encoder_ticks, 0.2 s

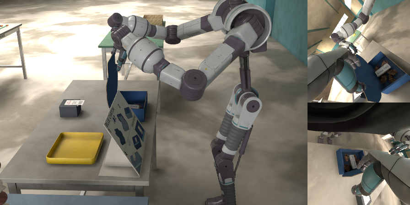R joints 66 39 -41 80 92 -98 -103, 741 -247 296, 35 9 -93, -60 79 -15, 67, tips 22 14 153, 34 102 155, 9 101 154. L joints 62 42 -38 98 95 -77 -58, 686 134 368, 27 -20 -94, 11 98 -18, 66, tips 21 -15 153, 34 -101 155, 9 -101 154. Torso joints 563. Base. Camera 523 2047 942, -1 -92 -39, -100 2 -1
2801,2490,1580,2954,3092,936,881,67,22,14,153,34,102,155,9,101,154,2749,2522,1616,3169,3130,1174,1384,66,21,-15,153,34,-101,155,9,-101,154,563,0,0,2048

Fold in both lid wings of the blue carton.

2801,2490,1580,2954,3092,936,880,67,22,13,153,34,102,155,9,101,154,2770,2510,1595,3119,3138,1115,1256,66,22,-15,153,33,-101,155,9,-101,154,563,0,0,2048
